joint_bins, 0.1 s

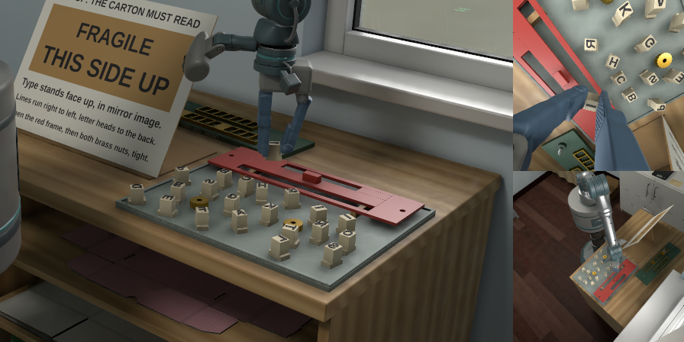R joints 10 52 99 1 29 -67, 580 -96 80, -1 1 -100, -83 55 2, 19. Torso joints 349. Base. Camera -241 -1151 576, 56 74 -37, 81 -58 6

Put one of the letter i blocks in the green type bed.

126 136 108 129 140 162 40 128 128 128 128
